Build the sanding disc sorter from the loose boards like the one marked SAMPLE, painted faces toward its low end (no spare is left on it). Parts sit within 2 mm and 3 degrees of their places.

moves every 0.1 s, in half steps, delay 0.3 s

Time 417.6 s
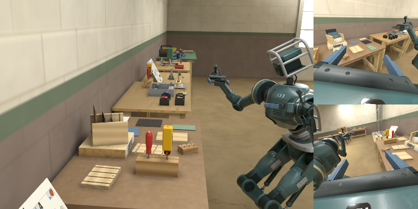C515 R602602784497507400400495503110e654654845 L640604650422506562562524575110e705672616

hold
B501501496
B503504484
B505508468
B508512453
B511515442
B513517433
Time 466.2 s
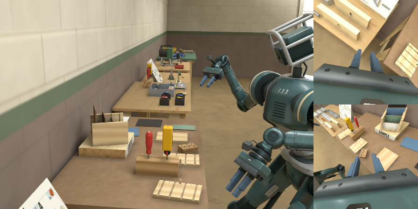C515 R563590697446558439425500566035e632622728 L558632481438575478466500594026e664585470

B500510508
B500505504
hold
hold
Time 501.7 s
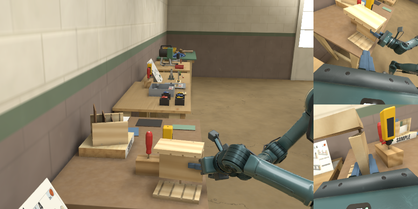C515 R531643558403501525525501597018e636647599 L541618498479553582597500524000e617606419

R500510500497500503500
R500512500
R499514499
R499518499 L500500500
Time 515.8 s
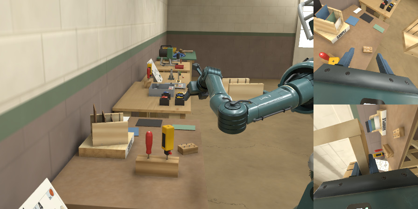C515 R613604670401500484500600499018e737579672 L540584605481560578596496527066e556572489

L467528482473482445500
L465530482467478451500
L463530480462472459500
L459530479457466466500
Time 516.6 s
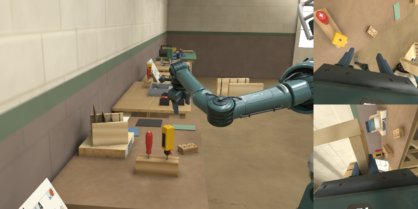C515 R613604670401500484500600499018e737579672 L526595598513587547564456563066e550572508

L459522479460454506500
L463520480463456509500
L474514486472466509500
L483506492484480507500
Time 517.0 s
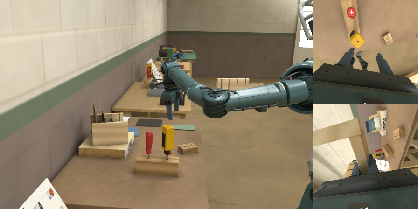C515 R613604671401500484500600499018e737579672 L517601594509598520537478590066e548568520

L491504494493490504500
hold
hold
hold
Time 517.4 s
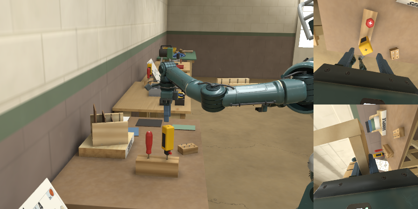C515 R613604671401500484500600499018e737579672 L511605592501600501513499599066e548566527

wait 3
L501498499
hold
hold
L501500499
hold
L501504499500494500500
L501506499500486500500
L503514500499472501500
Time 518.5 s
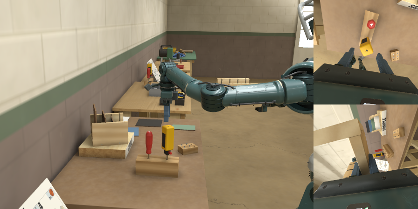C515 R613604670401500484500600499018e737579672 L510605591500600500512500599066e548566527

L504520501499460501500
L504526501499454501500
L504526501500452503500
L504530501500450503500
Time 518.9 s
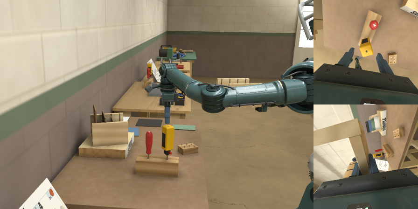C515 R613604670401500484500600499018e737579672 L511607591499600500497500600066e548566527

L504534501499454501500
L503544500499466501500
L501556499500480500500
L501562499500490500500
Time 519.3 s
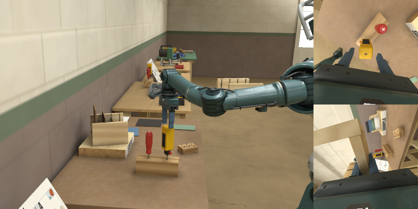C515 R613604670401500484500600499018e737579672 L511613592498600499462500593066e548570527

L501562499
L501552499
L500540500
L500526500
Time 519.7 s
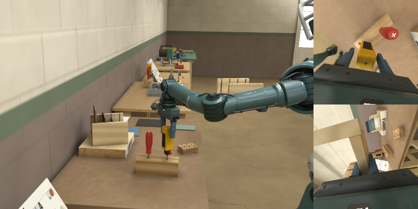C515 R613604670401500484500600499018e737579672 L512625592499600498450501586066e549575527

L500514500
L501506499
L501502499501500501460
L501500499501500501460
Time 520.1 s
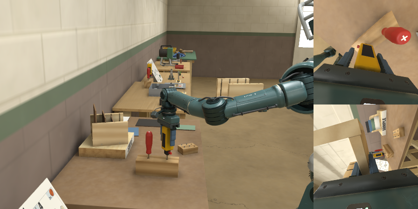C515 R613604670401500484500600499018e737579672 L512633592499600498450501587066e550578527

L500498497500500500460
L500498500500500500460
L500498500500500500460
L500500500500500500490
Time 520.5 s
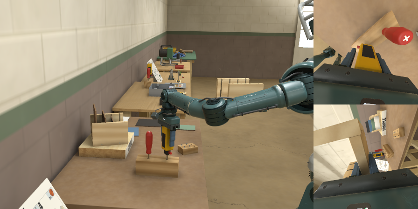C515 R613604670401500484500600499018e737579672 L512634592498600499450500587052e550579527

L500500500500500500490
L501500499500500500490
hold
hold
hold
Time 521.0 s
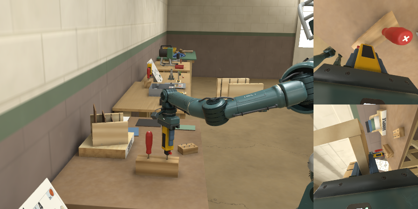C515 R613604670401500484500600499018e737579672 L512633592498600499450500587042e550578527

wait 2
L500486500
L500472500
L500450500
L500434500
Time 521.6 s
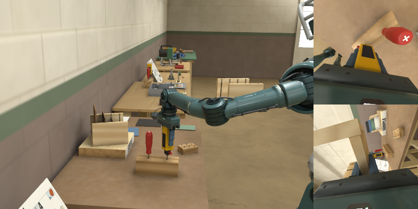C515 R613604670401500484500600499018e737579672 L512633592498600499450500587042e550578527

L500426500
L500432500500502500500
L500440497501516499500
L500448494501530499500
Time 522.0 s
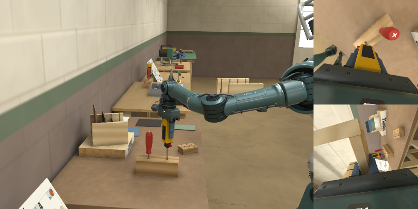C515 R613604670401500484500600499018e737579672 L512623592498600498450500587042e549575527

L499458487500542500500
L497468486500552500500
L497472486500556500500
L497472486500556500500
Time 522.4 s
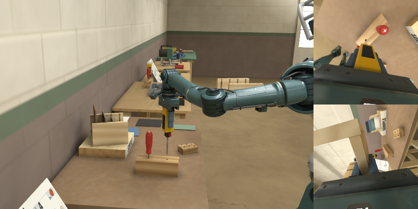C515 R613604671401500484500600499018e737579672 L511611591498600499464500593042e548570526

L499472484500554500500
L499472484501556499500
L497472486500556497500
L497472486500554497500
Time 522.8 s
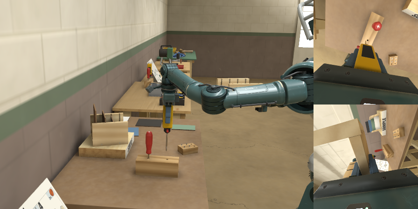C515 R613604671401500484500600499018e737579672 L511606588498600499503501600042e548567524

L500476489500546497500
L501484490500532497500
L500490494499518499500
hold
